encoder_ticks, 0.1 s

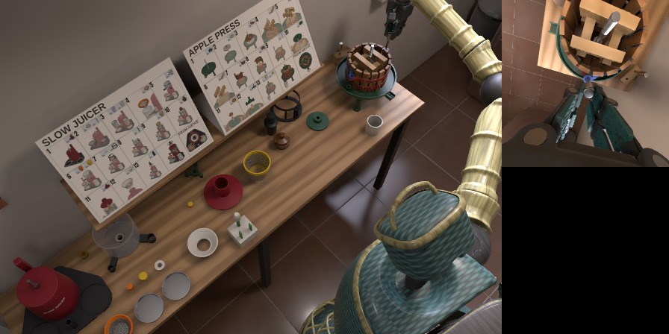R joints 105 58 88 62 -88 -103 -95, 836 -645 1024, 0 -1 -100, 99 16 0, 17. Torso joints 522. Base. Camera -47 446 2323, 45 -22 -87, -52 -85 -5
3241,2707,3048,2757,1044,876,968,17,522,0,0,2048

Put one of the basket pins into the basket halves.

3213,2716,3066,2769,1037,889,973,0,522,0,0,2048
